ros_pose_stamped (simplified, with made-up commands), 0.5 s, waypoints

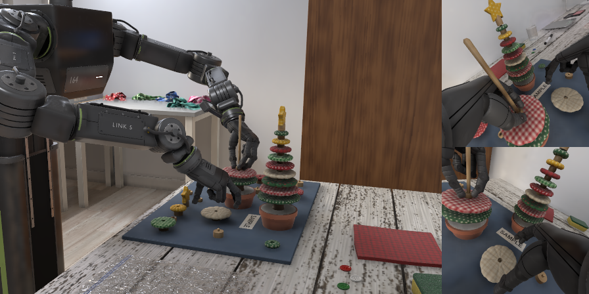R 534 -137 61, -5 33 -94, 98 18 1, 81, tips 12 -8 104, 19 86 105, 5 86 105, -8 34 56, -18 33 51. L 552 -6 114, -8 -31 -95, -94 34 -3, 9, tips 14 -27 105, 20 -46 105, 6 -51 105, -8 -35 50, -18 -34 45. Base. Camera 843 -1085 409, -29 93 -22, 95 30 1
right_pose: {position: {x: 0.5343, y: -0.1374, z: 0.0610}, orientation: {x: -0.632, y: -0.756, z: -0.112, w: 0.130}}
right_gripper: {position: 0.0806}
right_thumb: {thumb_x: 0.0123, thumb_y: -0.0078, thumb_z: 0.1041}
right_index: {index_x: 0.0195, index_y: 0.0862, index_z: 0.1049}
right_middle: {middle_x: 0.0052, middle_y: 0.0864, middle_z: 0.1055}
right_ring: {ring_x: -0.0083, ring_y: 0.0336, ring_z: 0.0557}
right_little: {little_x: -0.0181, little_y: 0.0330, little_z: 0.0505}
left_pose: {position: {x: 0.5521, y: -0.0062, z: 0.1143}, orientation: {x: 0.566, y: -0.809, z: 0.105, w: 0.121}}
left_gripper: {position: 0.0093}
left_thumb: {thumb_x: 0.0137, thumb_y: -0.0267, thumb_z: 0.1046}
left_index: {index_x: 0.0200, index_y: -0.0464, index_z: 0.1046}
left_middle: {middle_x: 0.0055, middle_y: -0.0509, middle_z: 0.1053}
left_ring: {ring_x: -0.0082, ring_y: -0.0346, ring_z: 0.0499}
left_little: {little_x: -0.0176, little_y: -0.0342, little_z: 0.0453}
base: {forward: 0.0000, left: 0.0000, turn_left: 0.000}

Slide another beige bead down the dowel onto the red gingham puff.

right_pose: {position: {x: 0.5345, y: -0.1373, z: 0.0610}, orientation: {x: -0.628, y: -0.759, z: -0.110, w: 0.132}}
right_thumb: {thumb_x: 0.0124, thumb_y: -0.0085, thumb_z: 0.1042}
right_index: {index_x: 0.0195, index_y: 0.0860, index_z: 0.1050}
right_middle: {middle_x: 0.0053, middle_y: 0.0872, middle_z: 0.1048}
right_ring: {ring_x: -0.0083, ring_y: 0.0344, ring_z: 0.0554}
right_little: {little_x: -0.0181, little_y: 0.0322, little_z: 0.0505}
left_pose: {position: {x: 0.5520, y: -0.0061, z: 0.1139}, orientation: {x: 0.566, y: -0.808, z: 0.105, w: 0.122}}
left_gripper: {position: 0.0278}
left_thumb: {thumb_x: 0.0136, thumb_y: -0.0192, thumb_z: 0.1046}
left_index: {index_x: 0.0200, index_y: -0.0576, index_z: 0.1055}
left_middle: {middle_x: 0.0055, middle_y: -0.0617, middle_z: 0.1051}
left_ring: {ring_x: -0.0082, ring_y: -0.0336, ring_z: 0.0530}
left_little: {little_x: -0.0176, little_y: -0.0337, little_z: 0.0468}
base: {forward: 0.0004, left: 0.0002, turn_left: 0.001}
